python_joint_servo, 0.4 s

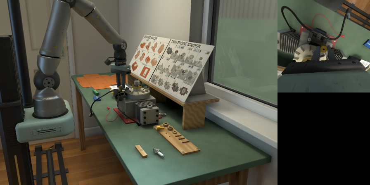R joints -7 12 9 123 -3 44 -12, 424 99 168, 0 0 -100, -48 88 0, 24. Torso joints 488. Base. Camera 42 -1212 539, 33 90 -29, 94 -35 0
arm.servo_j([-0.117, 0.214, 0.149, 2.154, -0.049, 0.774, -0.206])
arm.gripper.move(0.024)
torso.move(0.488)
base.move(0.000, 0.000, 0.000)

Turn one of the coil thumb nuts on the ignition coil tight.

arm.servo_j([-0.236, 0.213, 0.016, 2.153, -0.010, 0.776, 0.650])
arm.gripper.move(0.000)
